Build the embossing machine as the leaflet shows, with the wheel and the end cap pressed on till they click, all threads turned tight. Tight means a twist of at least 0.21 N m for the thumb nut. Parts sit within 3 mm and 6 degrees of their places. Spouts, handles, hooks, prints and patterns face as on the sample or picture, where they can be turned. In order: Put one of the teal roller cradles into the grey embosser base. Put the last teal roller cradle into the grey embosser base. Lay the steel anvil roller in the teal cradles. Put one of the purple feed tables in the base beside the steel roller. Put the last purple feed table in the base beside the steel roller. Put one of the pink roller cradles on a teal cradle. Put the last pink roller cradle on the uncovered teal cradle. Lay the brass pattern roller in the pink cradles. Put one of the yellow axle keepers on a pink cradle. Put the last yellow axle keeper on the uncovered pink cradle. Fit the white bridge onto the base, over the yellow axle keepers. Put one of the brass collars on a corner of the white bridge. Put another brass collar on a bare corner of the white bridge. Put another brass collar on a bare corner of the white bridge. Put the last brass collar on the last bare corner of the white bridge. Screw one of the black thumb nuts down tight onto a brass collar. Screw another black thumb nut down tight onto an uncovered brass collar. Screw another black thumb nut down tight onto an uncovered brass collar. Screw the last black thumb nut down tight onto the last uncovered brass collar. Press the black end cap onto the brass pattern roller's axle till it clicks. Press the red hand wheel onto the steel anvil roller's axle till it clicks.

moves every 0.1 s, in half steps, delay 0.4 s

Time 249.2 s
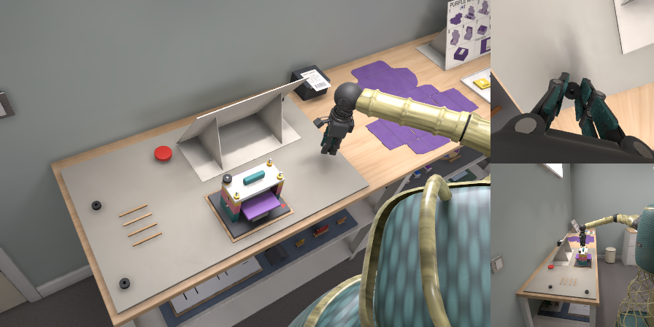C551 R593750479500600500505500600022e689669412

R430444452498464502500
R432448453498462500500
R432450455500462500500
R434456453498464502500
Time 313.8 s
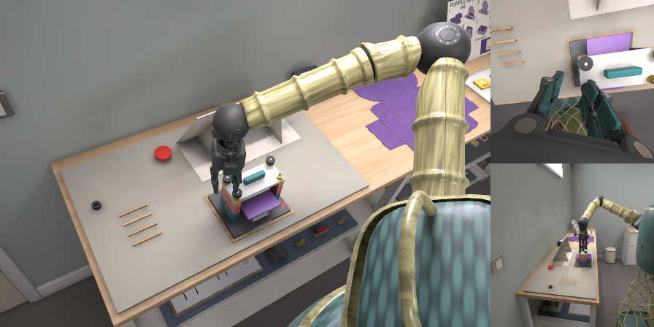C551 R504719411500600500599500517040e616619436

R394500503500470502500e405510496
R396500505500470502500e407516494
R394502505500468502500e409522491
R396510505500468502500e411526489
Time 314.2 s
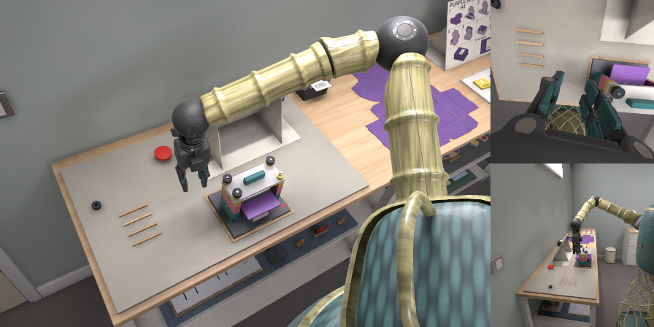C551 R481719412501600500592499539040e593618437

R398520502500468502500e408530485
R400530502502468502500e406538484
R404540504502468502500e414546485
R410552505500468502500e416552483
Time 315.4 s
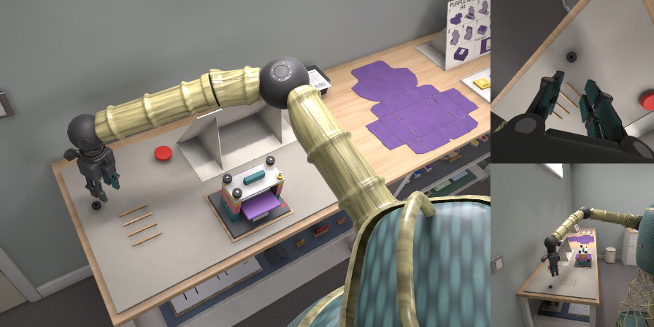C551 R420742414501600499544500590040e534644428

R494526502
R498514502
R500506500
hold
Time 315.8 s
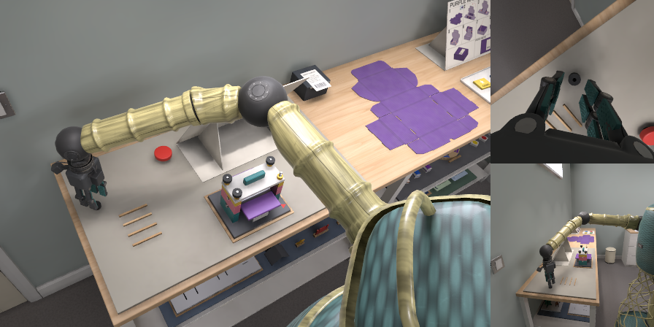C551 R410754414501600499531501595040e524655423

hold
hold
hold
R502508502
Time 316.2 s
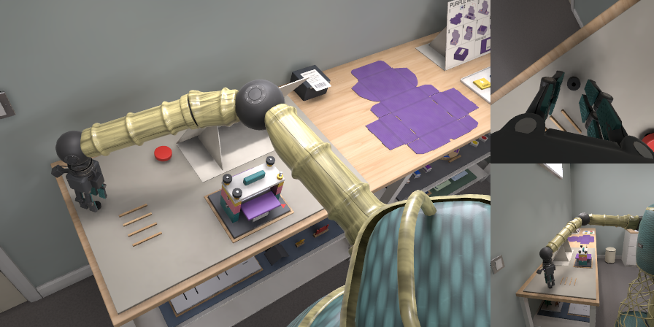C551 R410757415500600500530500595040e522657422

R502518504
R500528504e500524502
R500532502
R500526502
R500516500
R500508498
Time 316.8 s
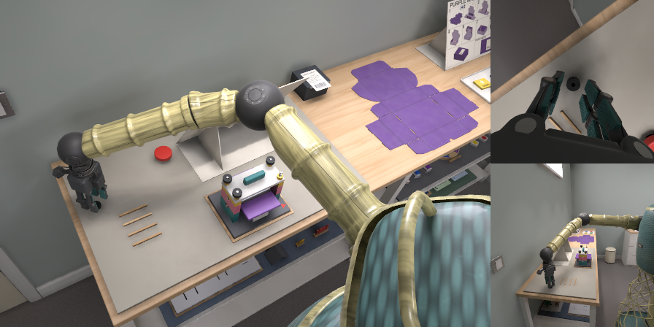C551 R410758415500600500530500595040e522657422

hold
R500500500
R500500500500500500474
hold
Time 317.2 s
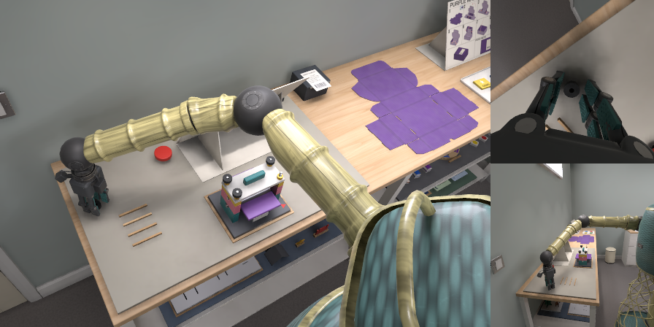C551 R410764416500600500530500595040e522661422

hold
hold
hold
hold
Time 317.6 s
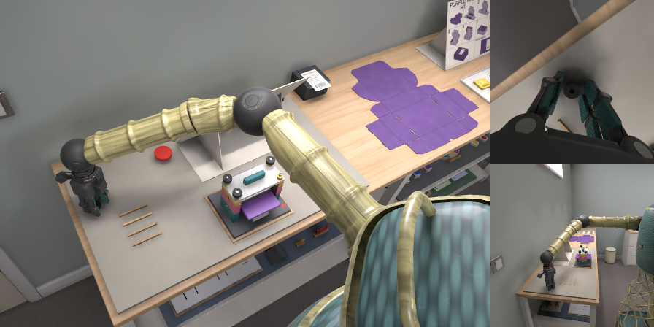C551 R410765416500600500530500595030e521662422

R502494500
R502486500
R514474501500494500500
R534466501500486500500
R557456505500478500500e559466535
R577450508498470500500e576466544
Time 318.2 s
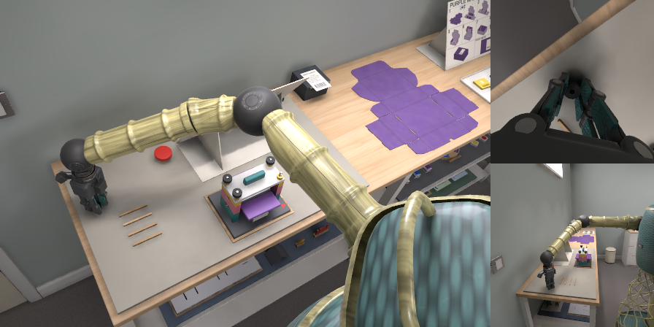C551 R410764415500600500530500595023e522661422

R587446509498466500500e586456543
R591444509498464498500e588456539
R591442507500464498500e589458535
R591444509500464498500e591462531
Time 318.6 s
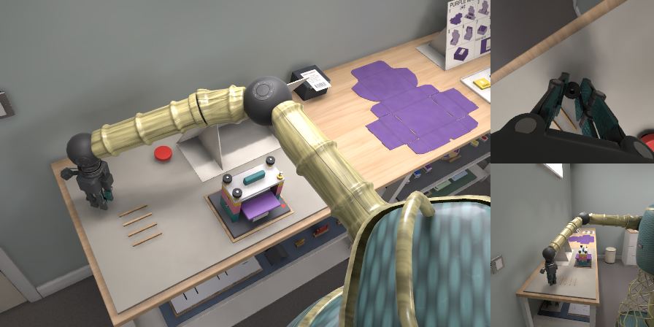C551 R417757416500600500521500598023e529655427

R591444509500464498500e591466527
R591444509500464498500e592468522
R593444508500462496500e594470518
R593444508498462496500e596476516
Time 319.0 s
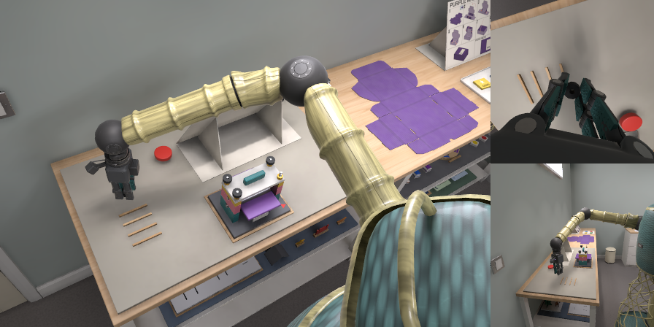C551 R436745418499600500494500600023e549646436

R593448508498464498500e595478512
R595456508500464498500e599482510
R597464508500464498500e603492508
R599470510500464498500e607498505
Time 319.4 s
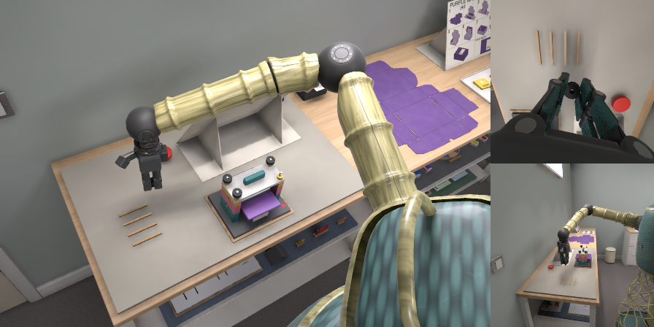C551 R457733420499600501467499594023e570638441

R601478510500464498500e606504501
R603484510500464498500e608506497
R605492509500462498500e608512493
R605496509498462498500e614524491
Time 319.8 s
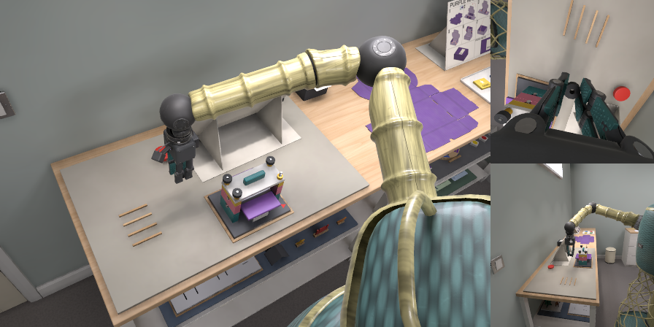C551 R477723421499600500443499582023e592635443

R607500509498464498500
R609500511500464498500
R607500509500464498500
R605500507500464498500e612540469
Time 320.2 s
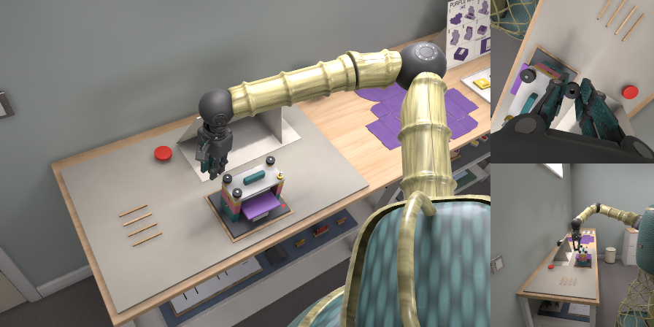C551 R500720423499600500422499563023e616636442

R597500508500468498500e603542465
R587500509500472498500e589538465
R569502506500476498500
R550508504500482498500
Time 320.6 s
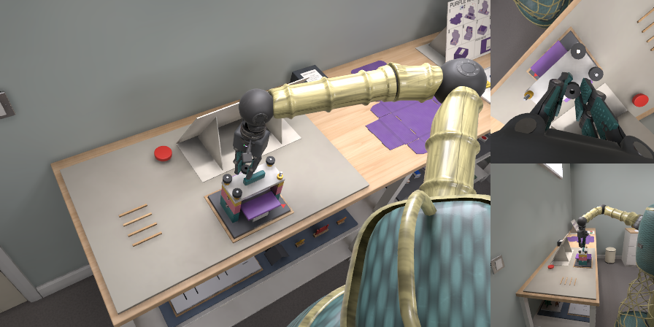C551 R523719426499600500408499540023e642642437

R532512503500488498500
R514514501
R504512500
hold
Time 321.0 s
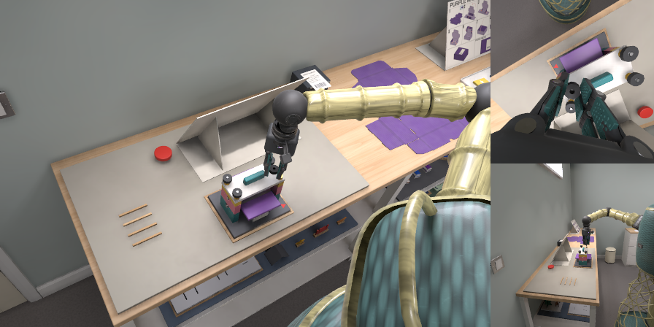C551 R542719427499600500402499519023e662651430

hold
hold
hold
hold
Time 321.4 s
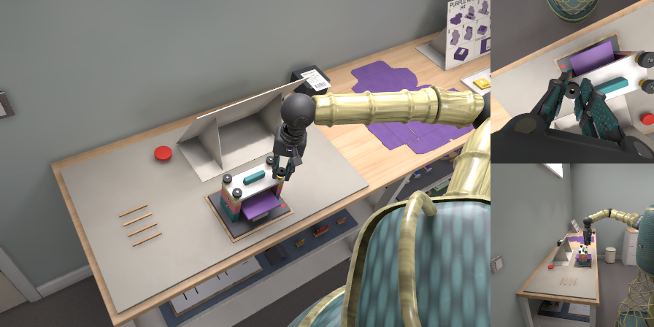C551 R546722428500600499401500513023e666654428

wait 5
R500500500
R500500504
R500502506502500500500
R501502508
R501502508
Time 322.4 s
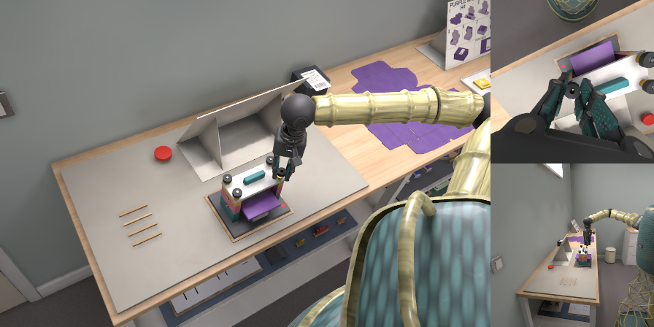C551 R546722428500600499401500514023e666654428

R501502508
R500504506
R500508502
R498510500
